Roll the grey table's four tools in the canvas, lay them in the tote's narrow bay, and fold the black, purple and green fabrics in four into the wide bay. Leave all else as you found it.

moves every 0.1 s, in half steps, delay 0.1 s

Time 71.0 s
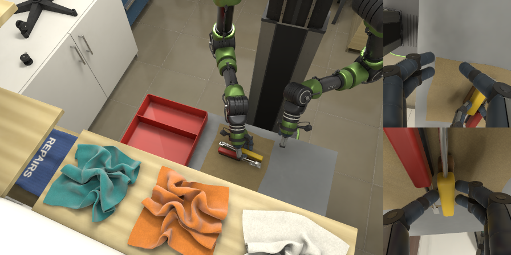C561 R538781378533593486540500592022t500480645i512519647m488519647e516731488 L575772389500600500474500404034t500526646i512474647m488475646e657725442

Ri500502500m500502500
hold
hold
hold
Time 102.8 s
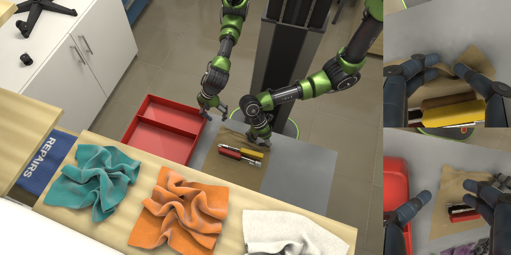C561 R508771415529594482595469492044t500469645i512530647m488530647e530703506 L552789393499600501575501434015t500515642i512484644m488482644e621714425

Lt500501502i500501501m500501501
Lt500499501i500501500m500501500
Lt500505502i500497501m500497501
Lt500500501i500500501m500500501
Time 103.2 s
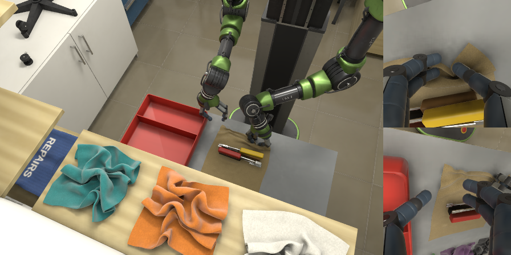C561 R508771415529594482595469492044t500469645i512530647m488530647e530703506 L552789393499600501575502434017t500516644i512483646m488482645e621714425

Lt500496499i500505499m500504499
Lt500490496i500510497m500510497
Lt500488495i500511496m500511496
Li500508497
Lt500494499i500505499m500506499
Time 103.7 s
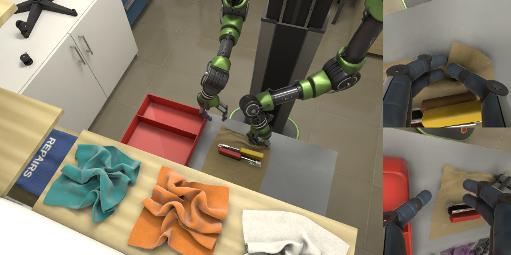C561 R507771415529594482595469492044t500469645i512530647m488530647e530703506 L552789393499600501575502434000t500507640i512492643m488491643e621714425

Li500504500
Lt500497500m500503500
Lt500496499i500505499m500504499
Lm500505499
Lt500495498i500505498
Li500505498
Lt500495498
Lt500495498i500505498m500505498
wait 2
L502496500501500504500
